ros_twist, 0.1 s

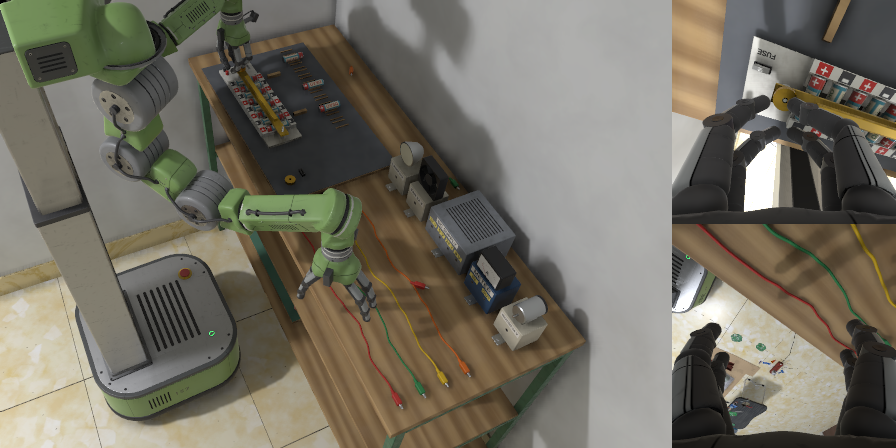R 331 -539 92, 0 -11 -99, 63 -77 9, 126, tips 18 -74 147, 18 74 147, -18 74 147, -18 -74 147. L 440 287 74, 0 0 -100, 31 -95 0, 17, tips 18 11 146, 18 -23 151, -18 -11 147, -18 11 146. Base. Camera -50 -1109 1206, 33 52 -78, 88 -47 6

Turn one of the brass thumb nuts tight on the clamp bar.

right_twist: {linear: {x: 0.000, y: 0.000, z: 0.000}, angular: {x: 0.00, y: 0.00, z: 0.00}}
right_gripper: {position: 0.126}
right_thumb: {thumb_x: 0.000, thumb_y: 0.000, thumb_z: 0.000}
right_index: {index_x: 0.000, index_y: 0.000, index_z: 0.000}
right_middle: {middle_x: 0.000, middle_y: 0.000, middle_z: 0.000}
right_ring: {ring_x: 0.000, ring_y: 0.000, ring_z: 0.000}
left_twist: {linear: {x: 0.008, y: -0.016, z: -0.020}, angular: {x: 0.01, y: 0.01, z: 1.26}}
left_gripper: {position: 0.007}
left_thumb: {thumb_x: 0.000, thumb_y: 0.000, thumb_z: 0.000}
left_index: {index_x: 0.000, index_y: 0.000, index_z: 0.000}
left_middle: {middle_x: 0.000, middle_y: 0.000, middle_z: 0.000}
left_ring: {ring_x: 0.000, ring_y: 0.000, ring_z: 0.000}
cmd_vel: {linear: {x: 0.000, y: 0.000}, angular: {z: 0.00}}
